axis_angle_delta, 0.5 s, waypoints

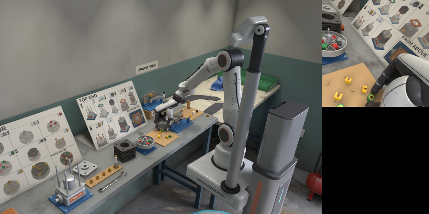R 516 40 31, -15 14 -98, 74 67 -2, 6, tips 21 45 177, 22 88 179, 5 57 91, -14 57 93, -30 55 85. Base. Camera -522 1084 875, 64 -63 -43, -68 -73 5

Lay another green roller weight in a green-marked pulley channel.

position: 0.0 0.0 -0.2; rotation: -0.27 -0.67 -0.69 0.1; gripper: 0.0; thumb: 0.0 0.6 0.0; index: 0.0 -0.6 0.0; middle: 0.4 0.6 1.4; ring: 0.0 0.0 0.0; little: 0.0 0.0 0.0
base: 0.0 0.0 0.0
